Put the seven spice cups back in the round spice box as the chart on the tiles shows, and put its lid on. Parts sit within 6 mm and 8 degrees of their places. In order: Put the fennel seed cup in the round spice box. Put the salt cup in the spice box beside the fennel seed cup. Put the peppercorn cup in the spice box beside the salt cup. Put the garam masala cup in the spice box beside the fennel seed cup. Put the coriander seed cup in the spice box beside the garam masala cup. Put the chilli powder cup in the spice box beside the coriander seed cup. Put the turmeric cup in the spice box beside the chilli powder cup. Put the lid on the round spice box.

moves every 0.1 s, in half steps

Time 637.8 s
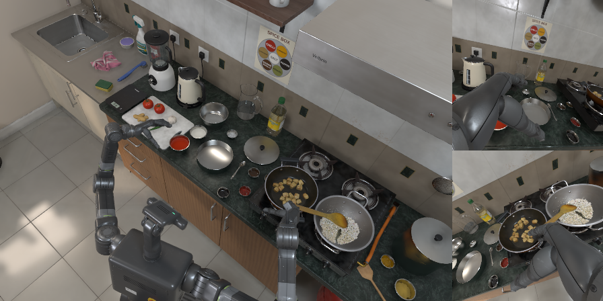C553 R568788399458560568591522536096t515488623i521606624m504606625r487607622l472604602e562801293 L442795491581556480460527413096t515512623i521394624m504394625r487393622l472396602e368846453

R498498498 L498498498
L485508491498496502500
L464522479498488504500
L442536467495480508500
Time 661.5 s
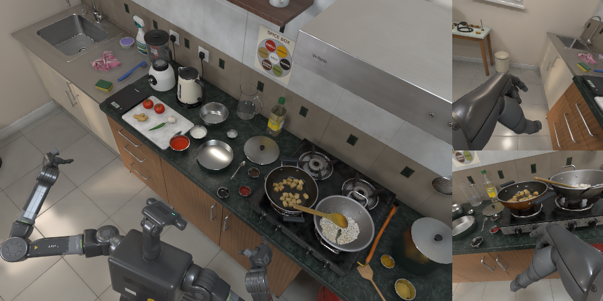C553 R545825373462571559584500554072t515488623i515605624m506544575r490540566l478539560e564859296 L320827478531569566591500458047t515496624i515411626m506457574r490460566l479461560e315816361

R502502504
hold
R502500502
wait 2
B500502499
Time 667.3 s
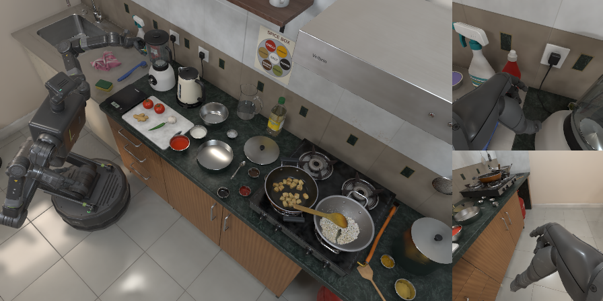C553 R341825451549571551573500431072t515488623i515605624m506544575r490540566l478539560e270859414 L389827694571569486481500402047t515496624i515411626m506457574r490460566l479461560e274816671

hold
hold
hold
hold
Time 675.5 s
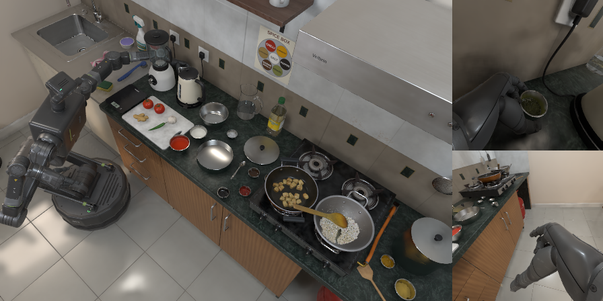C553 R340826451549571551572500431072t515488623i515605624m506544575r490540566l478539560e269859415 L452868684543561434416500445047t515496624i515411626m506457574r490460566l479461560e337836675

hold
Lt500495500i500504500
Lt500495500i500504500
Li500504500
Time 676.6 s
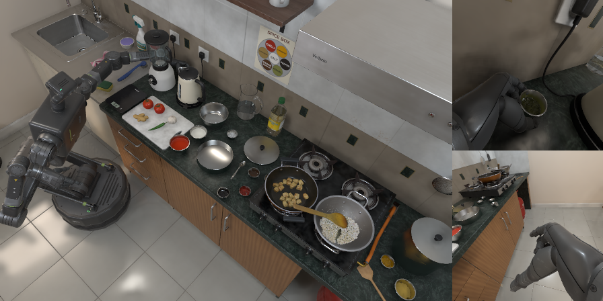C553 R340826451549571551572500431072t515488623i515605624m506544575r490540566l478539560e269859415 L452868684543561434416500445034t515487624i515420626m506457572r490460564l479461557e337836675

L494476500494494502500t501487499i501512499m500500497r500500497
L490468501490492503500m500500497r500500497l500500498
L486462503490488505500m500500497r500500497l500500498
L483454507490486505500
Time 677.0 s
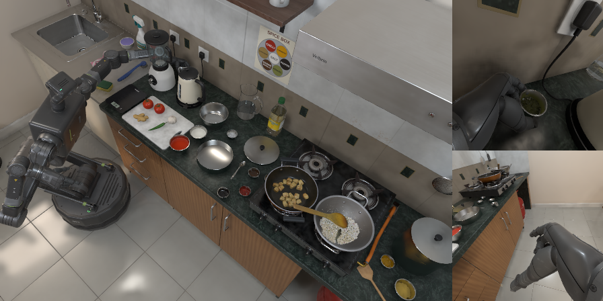C553 R340826451549571551572500431072t515488623i515605624m506544575r490540566l478539560e269859415 L450862685546558433420495441034t515487624i516420626m506456568r490460560l479461555e335834676

L481452508492482505500m500500497r500499497l500499498
L479452514494480503500
L477454516496480502500m500500497l500499498
L472458522496478500500m500499498r499499499
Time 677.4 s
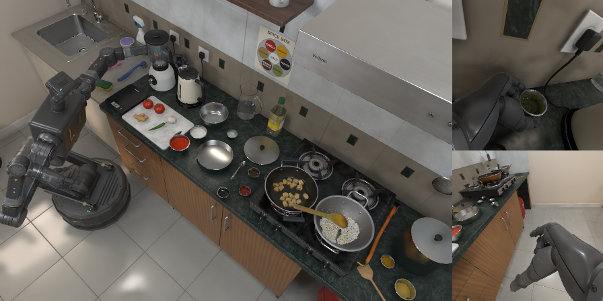C553 R340826451549571551572500431072t515488623i515605624m506544575r490540566l478539560e269859415 L446853687553557437428490431034t515487624i516420626m506456565r491459558l479459552e328831678

L468464525498476498500
L464468529500474498500
L460472527500472498500m500499499r500499499l500499499
L456474526500466498500e445492508
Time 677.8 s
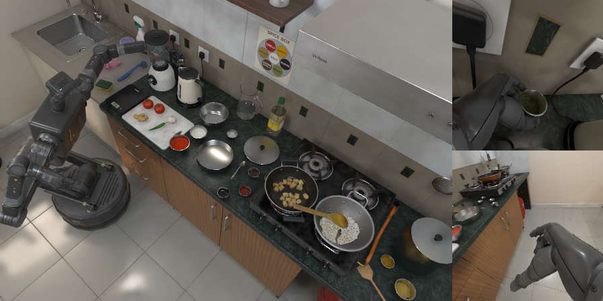C553 R340826451549571551572500431072t515488623i515605624m506544575r490540566l478539560e269859415 L440847694564555447442490419034t515487624i516420626m506455563r490459557l478459552e319828680

L454476522500466496500e442488503
L452476520500466496500e448486502
L451478516500468500500e452484500
L451474512500470500500
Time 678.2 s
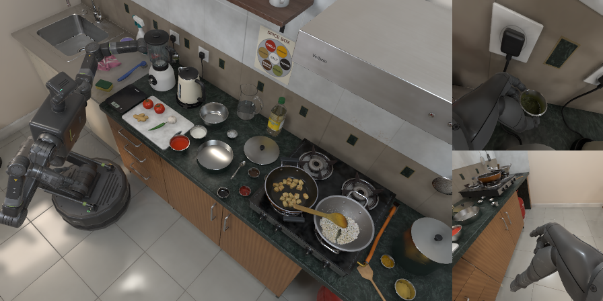C553 R340825451549571551572500431072t515488623i515605624m506544575r490540566l478539560e269859415 L431843699576554464462491408034t515487624i516420626m506455563r490458556l478458551e308825681

L449474512502474500500
L445472510504476502500
L441468507506480504500
L436468503507484507500
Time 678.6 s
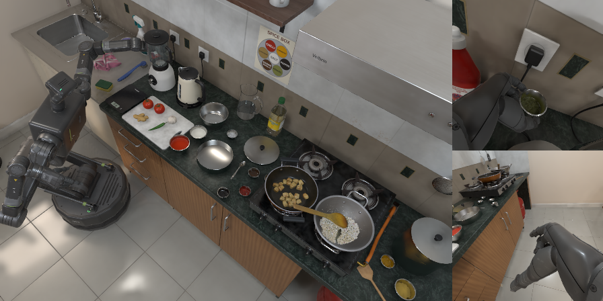C553 R340826451549571551572500431072t515488623i515605624m506544575r490540566l478539560e269859415 L420837701580556478478493403034t515487624i516420626m506455563r490458556l478458551e299822680

L428468498507488507500
L422466492507492509500
L421464482507498509500e435490483
L420462471e432494478
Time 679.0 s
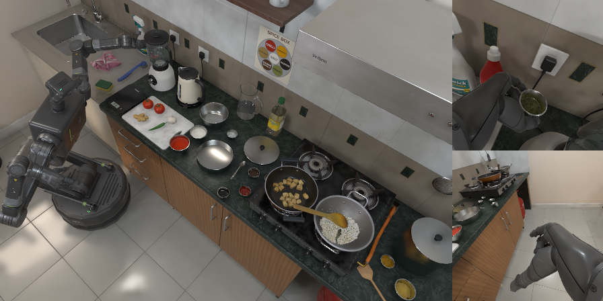C553 R340825451549571551572500431072t515488623i515605624m506544575r490540566l478539560e269859415 L404831700578561487485498401034t515487624i516420626m506455563r490458556l478458551e286819677

L423460464502506502500
L423456456502510500500
L426452446502514500500
L429448436502520500500
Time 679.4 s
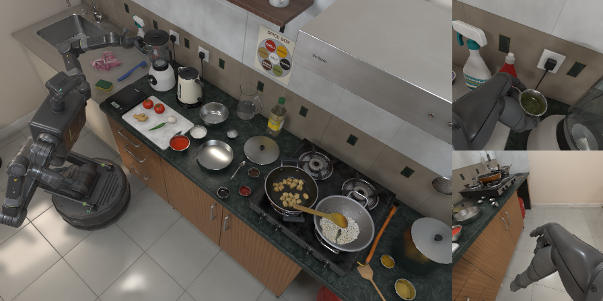C553 R340825451549571551572500431072t515488623i515605624m506544575r490540566l478539560e269859415 L388823692577562484480499402034t515487624i516420626m506455563r490458556l478458551e272819671

L438444427502524500500
L447442417502528500500e463516481
L459442412500532500500e492534499
L470442405500536500500e515538513
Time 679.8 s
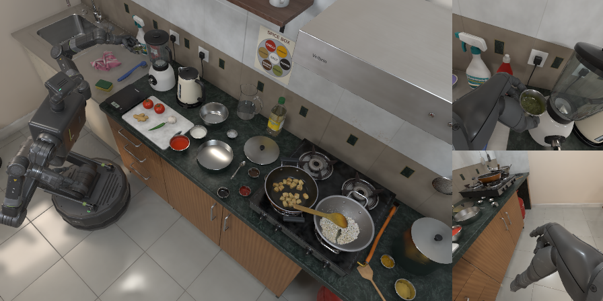C553 R340825451549571551572500431072t515488623i515605624m506544575r490540566l478539560e269859415 L376811676573562472463501407034t515487624i516420626m506455563r490458556l478458551e264822667

L482446402500538500500
L494450397500538500500
L507454392498538502500
L519462391498538502500
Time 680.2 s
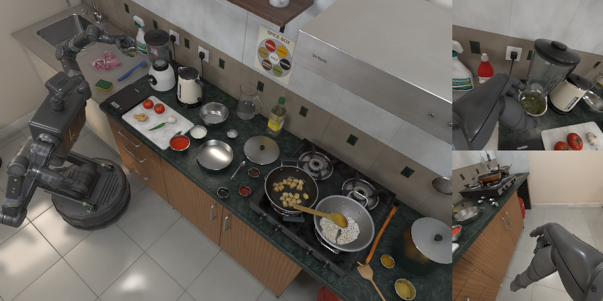C553 R340825451549571551572500431072t515488623i515605624m506544575r490540566l478539560e269859415 L373802655564562454441501419034t515487624i516420626m506455563r490458556l478458551e269823671

L531472394498534500500
L545482393498532500500
L555496396500528500500
L566508401500524500500
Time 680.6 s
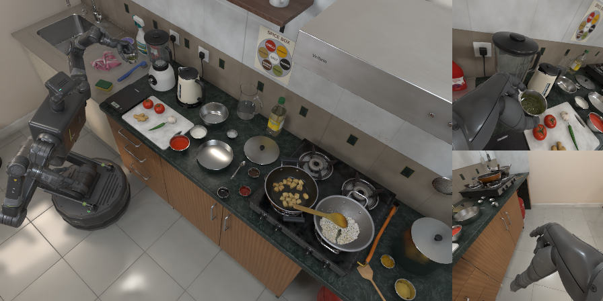C553 R340826451549571551572500431072t515488623i515605624m506544575r490540566l478539560e269859415 L380798633552562442425500434034t515487624i516420626m506455563r490458556l478458551e283818676

L573520412498520500500e603488522
L576530424498514500500e605496517
L569534441e593504512
L551528460
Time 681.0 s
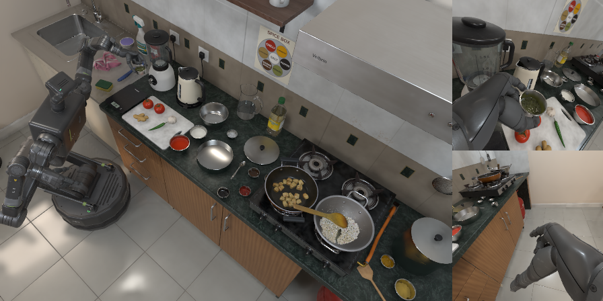C553 R340826451549571551572500431072t515488623i515605624m506544575r490540566l478539560e269859415 L395804617546562436419500442034t515487624i516420626m506455563r490458556l478458551e304816679

L530516478
L513506491
L502500498
hold
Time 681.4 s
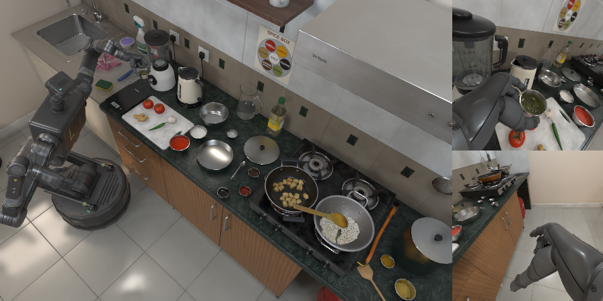C553 R340826451549571551572500431072t515488623i515605624m506544575r490540566l478539560e269859415 L398806614546562436419500441034t515487624i516420626m506455563r490458556l478458551e310817680

hold
L500500500500502500500
hold
R500498500 L500498500
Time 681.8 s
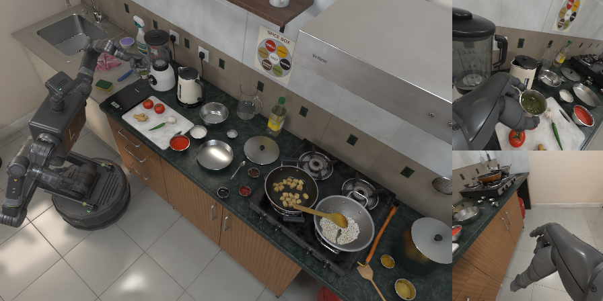C553 R340826451549571551572500431072t515488623i515605624m506544575r490540566l478539560e269859415 L398806614545562436418500442034t515487624i516420626m506455563r490458556l478458551e309817680

R498490500 L500488500e498490500
R498478500e506484498 L498476500500500498500e494476500
R498464500500500498500e506470500 L496462502e492462501
R496452502e502458500 L494450502e500456504
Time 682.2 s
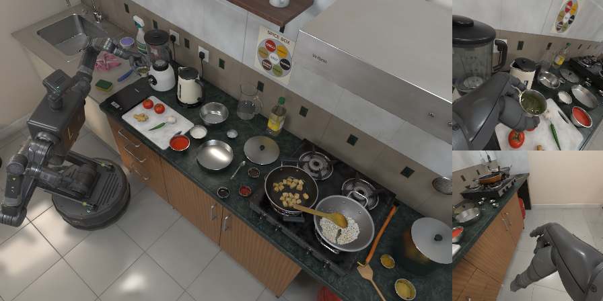C553 R340821451549571551572499431072t515488623i515605624m506544575r490540566l478539560e270856415 L398801615546562436418501442034t515487624i516420626m506455563r490458556l478458551e308813680

R496444502e498446498 L498442500e512456503
R500442500e498440496 L500442500e518458503
R502448498e494448500 L502450498e514462503
R502454500e492454503 L502454500e504458502
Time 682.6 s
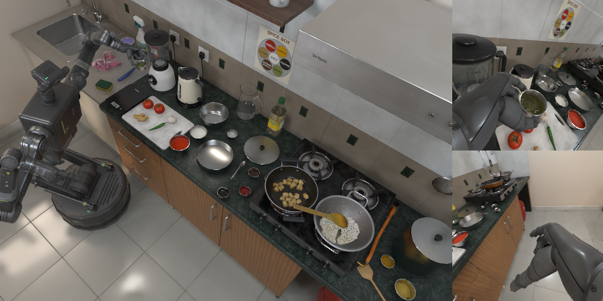C553 R339810451549571551572499431072t515488623i515605624m506544575r490540566l478539560e269844414 L397790615546562436418501442034t515487624i516420626m506455563r490458556l478458551e310805681

R502452500e492452503 L502452500e494444502
R502454500e492452503 L502452500e486436501
R502450498e492450501 L504452498e480428500
R502454498e494452502 L504454498e480430500
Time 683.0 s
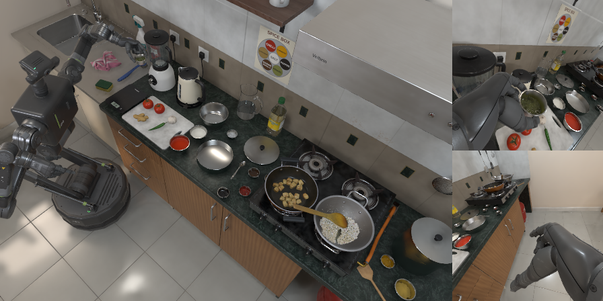C553 R339801451549571551572499431072t515488623i515605624m506544575r490540566l478539560e268834415 L397781615546562436418501442034t515487624i516420626m506455563r490458556l478458551e308792681

R504456500e494454502 L504456500e482432499
R504458500e496456502 L504458500e484436499
R504458500e496456502 L504458498e484434499
R504458498e498458502 L504460498e486436499
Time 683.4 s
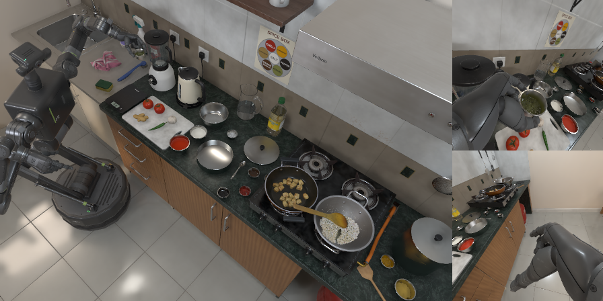C553 R339792451549571551572499431072t515488623i515605624m506544575r490540566l478539560e267825415 L397772615546562436418501442034t515487624i516420626m506455563r490458556l478458551e304778681

R504458498e500458502 L506460498e488438499
R504464498e502464504 L506466500e492446499
R504476500500500502500e501476508 L506476500500498502500e498460502
R506488500e505490506
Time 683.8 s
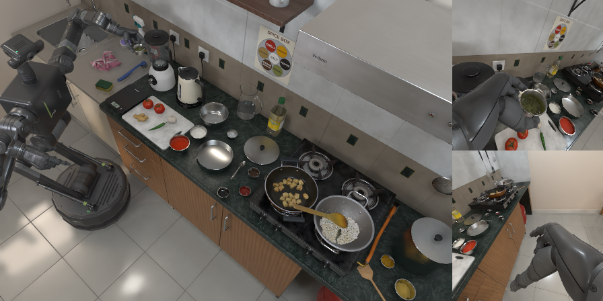C553 R340785451549571551572499431072t515488623i515605624m506544575r490540566l478539560e267818416 L398765615546562436419501442034t515487624i516420626m506455563r490458556l478458551e303768680

L504498498
L504502498t502488499i500512499r500499499
R502498498
hold
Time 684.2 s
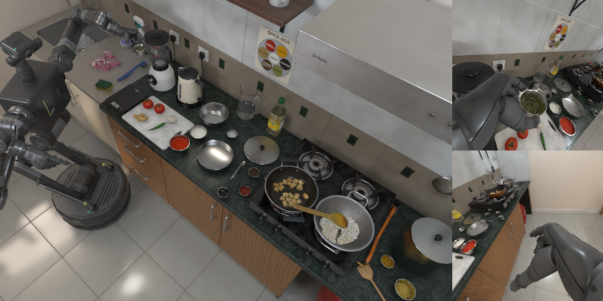C553 R340785451549571551572500431072t515488623i515605624m506544575r490540566l478539560e267818416 L398765614546562436419500442034t516487625i515420626m506455563r490457556l478458551e303767680

hold
hold
R502498500 B502498501
B504494503
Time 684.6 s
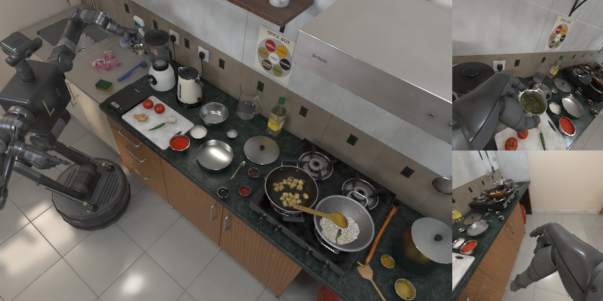C553 R340785451549571551572499431072t515488623i515605624m506544575r490540566l478539560e268818416 L398765615546562436419500441034t517487625i514420626m506455563r490457555l478458551e303767680

B506489505
Lt500488498 B509485507
B512482508
B514479510
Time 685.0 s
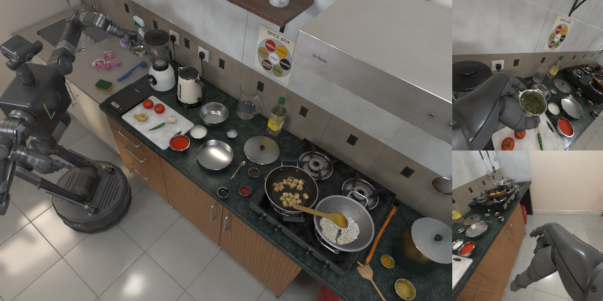C553 R345785445548571552574500432072t515488623i515605624m506544575r490540566l478539560e273818410 L400765610547562437420500440034t516486624i514420626m506455563r490457555l478458551e303766675

B516475512
B519471514
Lt499488499 B521467516
B523464518
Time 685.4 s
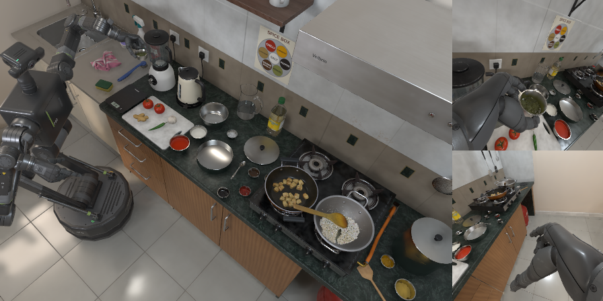C553 R356784435545571554577499436072t515488623i515605624m506544575r490540566l478539560e284818397 L403765602550562439423500436034t516486624i514420626m506455563r490457555l478458551e304766663

B525461519
B528458520
B529455521
B531453523
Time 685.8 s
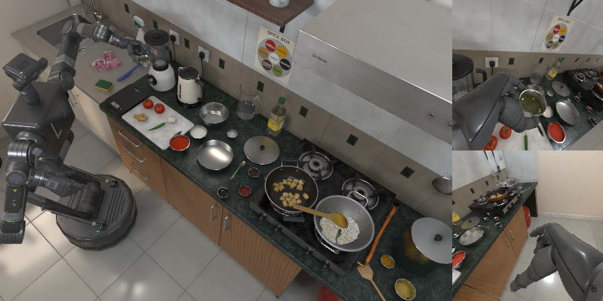C553 R371785420542571556580500440072t515488623i515605624m506544575r490540566l478539560e301818379 L409765589554562443427500432034t515487624i514420626m506455563r490457555l478458551e306766645

B533450524
B535447525
B537444527
B538443528
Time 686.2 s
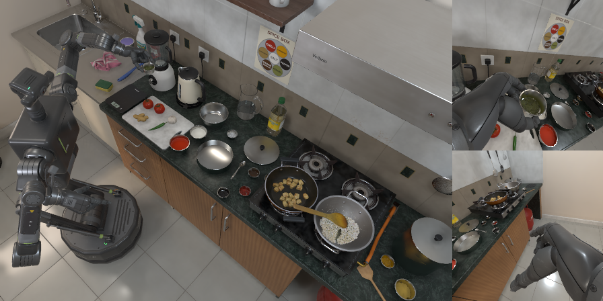C553 R392785403538571559584500447072t515488623i515605624m506544575r490540566l478539560e324818357 L416765575558562447432500427034t515487624i514420626m506455563r490457555l478458551e310766623

B539441529
B540440529
B542438530
B542438530
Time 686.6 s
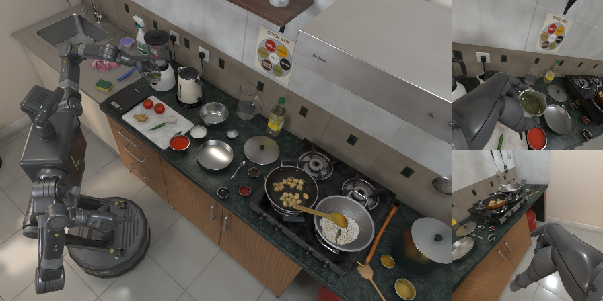C553 R417785385533571562589500454072t515488623i515605624m506544575r490540566l478539560e353818334 L427765559562562452439500421034t515487624i514420626m506455563r490457555l478458551e316766598

B543436531
B543436531
B544434532
B544434532
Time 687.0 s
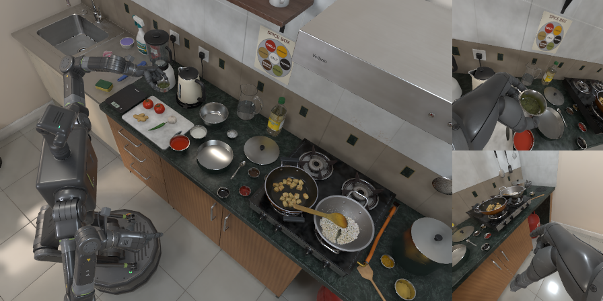C553 R446785369527571565593500462072t515488623i515605624m506544575r490540566l478539560e387818313 L439765543566562458446500416034t515487624i514420626m506455563r490457555l478458551e325766572

B543435531
B544435531
B544435532
B543436531
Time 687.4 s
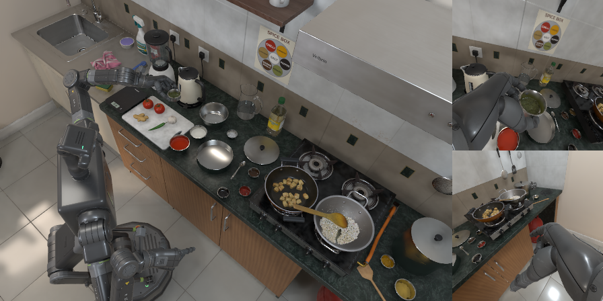C553 R476785356521571567596500471072t515488623i515605624m506544575r490540566l478539560e422818294 L453765528570562464454500411034t515487624i514420626m506455563r490457555l478458551e337766547

B542437531
B542436530
B541438530
B539441529
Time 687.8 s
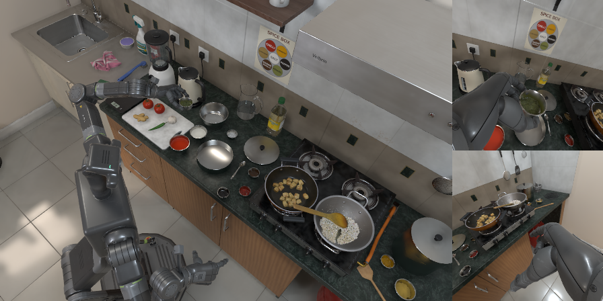C553 R505785345515571569598500479072t515488623i515605624m506544575r490540566l478539560e457818279 L468765515573562470462500408034t515487624i514420626m506455563r490457555l478458551e351766523

B538443528
B537444527
B536446525
B534448525
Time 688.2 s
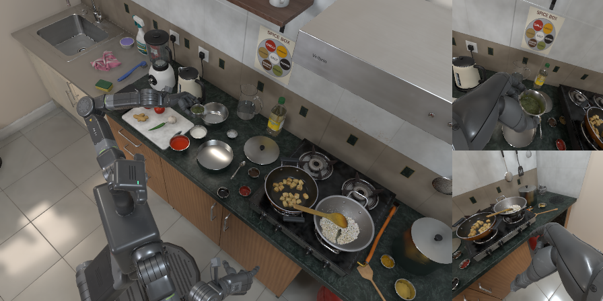C553 R532785338509571570599500487072t515488623i515605624m506544575r490540566l478539560e490818269 L482765505575562476469500405034t515486624i514420626m506455563r490457555l478458551e364767504

B532451524
B530455522
B529456521
B526460519
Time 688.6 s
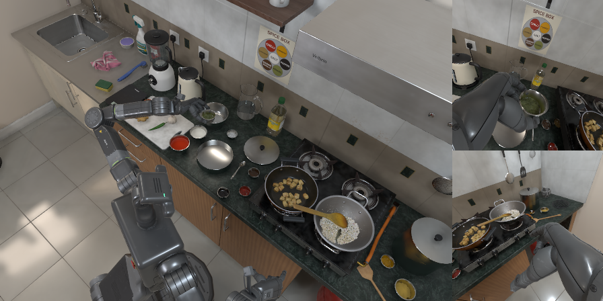C553 R555785334505571570600500494072t515488623i515605624m506544575r490540566l478539560e518818262 L494765497576562481476500403034t515486624i514420626m506455563r490457555l478458551e377767488

B524463518
B522466516
B520469515
B518473513
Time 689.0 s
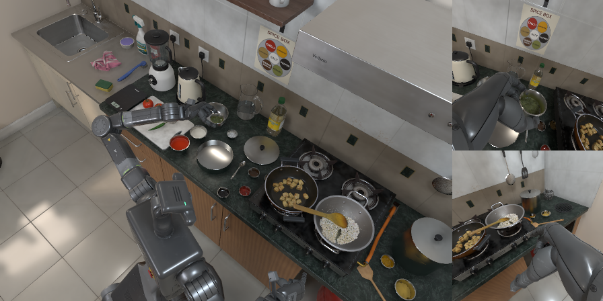C553 R571785332501571570600500498072t515488623i515605624m506544575r490540566l478539560e539818258 L503765492577562485480500402034t515486624i514420626m506455563r490457555l478458551e387767477

B515477511
B513480509
B510484507
B508488506
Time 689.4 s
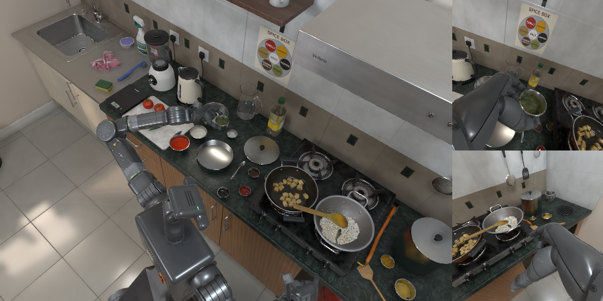C553 R580785331500571570600500501072t515488623i515605624m506544575r490540566l478539560e551818256 L508765489577562486482500402034t515486624i514420626m506455563r490457555l478458551e393767471

Lt499488499i502513499 B505493504
B503496502
hold
hold
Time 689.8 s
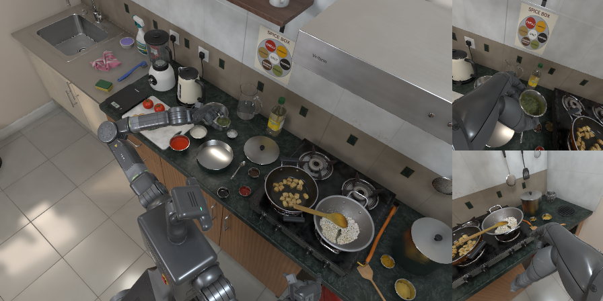C553 R582785331499571570600500501072t515488623i515605624m506544575r490540566l478539560e554818256 L509765489577562487483500401035t513487624i515420626m506455563r490457555l478458551e395767469

hold
Lt502487499
hold
hold
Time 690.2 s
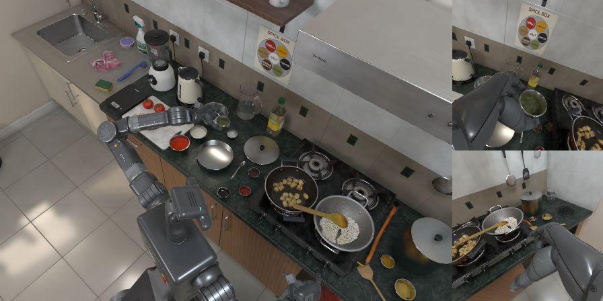C553 R582785331499571570600500501072t515488623i515605624m506544575r490540566l478539560e554818256 L509765489577562487483500401034t514487624i515420626m506455563r490457555l478458551e395767469

hold
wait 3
L513528515500510500500
L522554530500518500500
L523564534500522500500
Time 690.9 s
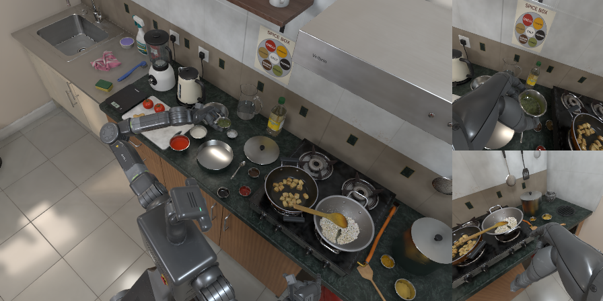C553 R582785331499571570600500501072t515488623i515605624m506544575r490540566l478539560e554818256 L511770491577562482477500403034t514487624i515420626m506455563r490457555l478458551e396774472

L518554526500522500500e557648541
L514552519498520500500t502487498i500512498e550620522
L510552519500520500500e526578502
L510562521500526500500e522578496
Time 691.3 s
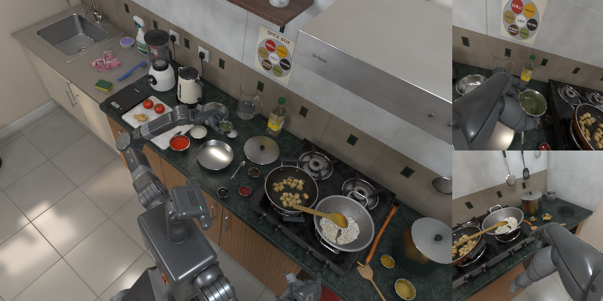C553 R582785332499571570600500501072t515488623i515605624m506544575r490540566l478539560e554818256 L513781495573562471463500407034t515487624i514420625m506455563r490457555l478458551e406799478

L512574525500534500500
L510582525500540500500
L508582525500540500500
L504580520500540500500
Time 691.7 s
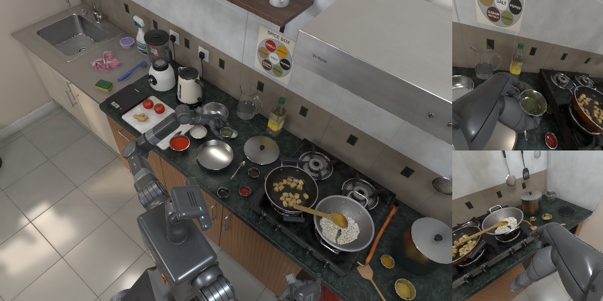C553 R582785331499571570600500501072t515488623i515605624m506544575r490540566l478539560e554818256 L515796499563561453441500419034t515486624i514420625m506455563r490457555l478458551e410812476

L503576516502540500500
L499574514502540500500
L495576512500540500500
L491576509500540500500
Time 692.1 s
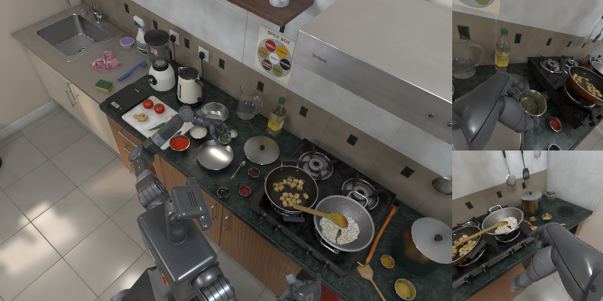C553 R582785331499571570600500501072t515488623i515605624m506544575r490540566l478539560e554818256 L514812502548561438421500439034t515486624i514420625m506455563r490457555l478458551e416820475

L487576507500540500500
L484574505502540500500
L480576502502540500500
L476580498502540500500
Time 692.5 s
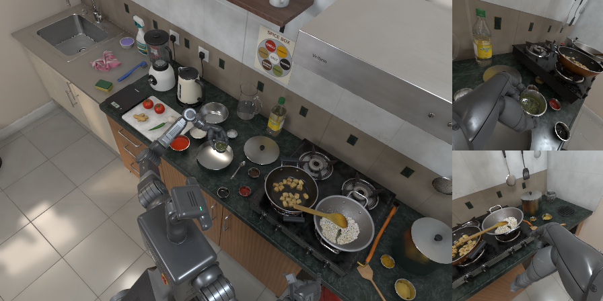C553 R582785332499571570600500501072t515488623i515605624m506544575r490540566l478539560e554818256 L509828502529561427407500463034t515486624i514420625m506455563r490457555l478458551e424824476

L472582496500540500500
L469588491500540500500
L467590487500538500500
L475578490502530502500
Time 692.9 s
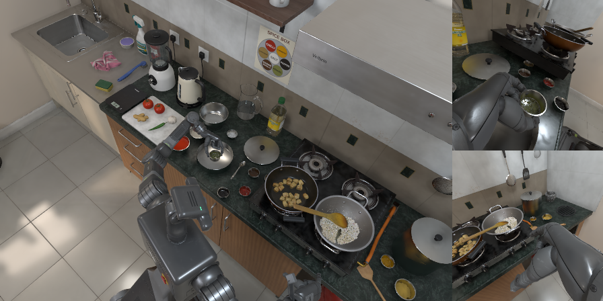C553 R582785332499571570600500501072t515488623i515605624m506544575r490540566l478539560e554818256 L502845501509561421401500489034t515486624i514420625m506455563r490457555l478458551e430827476

L487558493502520502500t500488499i502512499
L494532498502510500500
L498512498500504500500
hold
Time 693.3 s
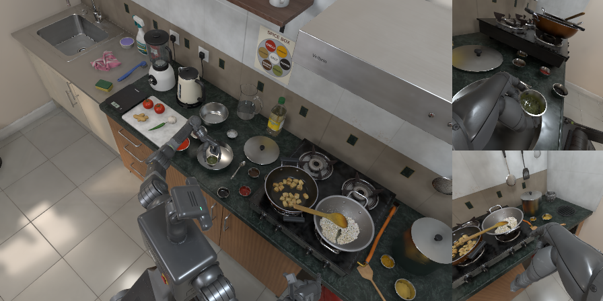C553 R582785332499571570600500501072t515488623i515605624m506544575r490540566l478539560e554818256 L500853500501561421400500499034t515487624i515420625m506455563r490457555l478458551e434828475

hold
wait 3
L502500504
hold
hold
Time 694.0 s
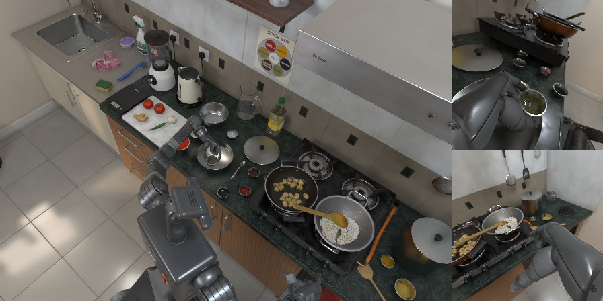C553 R582785332499571570600500501072t515488623i515605624m506544575r490540566l478539560e554818256 L500853500501561421400500499034t515487624i515420625m506455563r490457555l478458551e435828476

hold
hold
hold
L500498500
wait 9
Lt502487499
hold
hold
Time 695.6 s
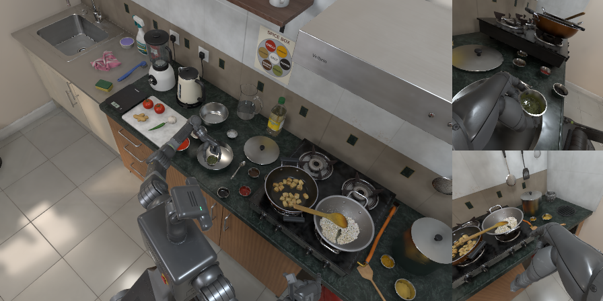C553 R582785332499571570600500501072t515488623i515605624m506544575r490540566l478539560e554818256 L500853500501561421400500499034t515487624i515420625m506455563r490457555l478458551e434828476

hold
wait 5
L502514502
L504530504
L504536504
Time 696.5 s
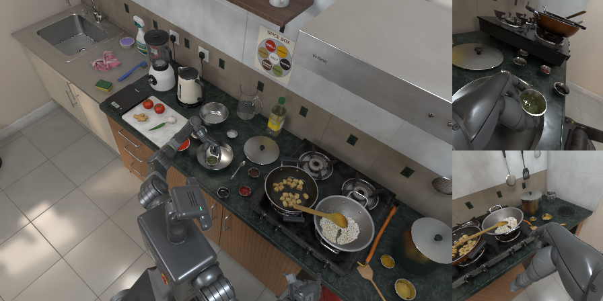C553 R582785331499571570600500501072t515488623i515605624m506544575r490540566l478539560e554818256 L500856500501561421400500499034t516486624i515420625m506455563r490457555l478458551e436828476

L504534502
L502530500
L500530500
L500524500
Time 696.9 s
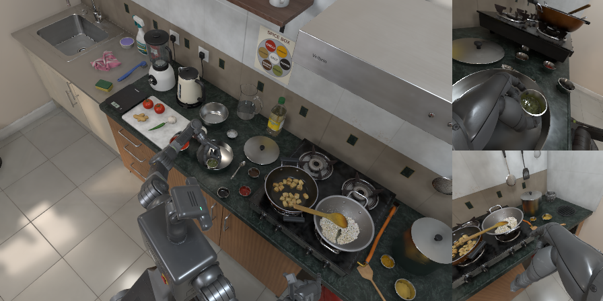C553 R582785332499571570600500501072t515488623i515605624m506544575r490540566l478539560e554818256 L501863501501561421400500499034t516486624i515420625m506455563r490457555l478458551e438830475

L500520500
L502516500
L500514500
L500508500
